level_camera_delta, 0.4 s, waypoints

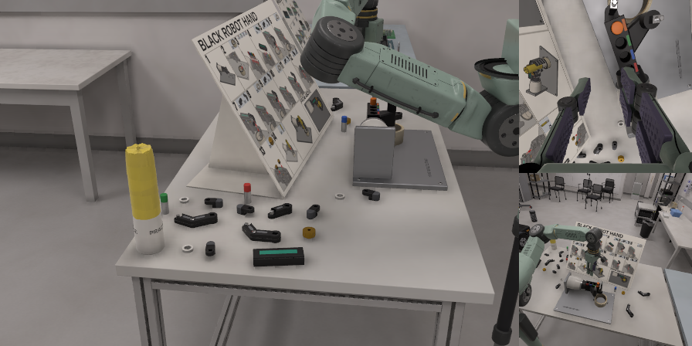R 240 402 1386, 0 100 1, 86 0 -50, 36. Base. Camera 609, -1 43 90, 100 2 0

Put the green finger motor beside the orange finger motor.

R398479396500504500501 B500500500
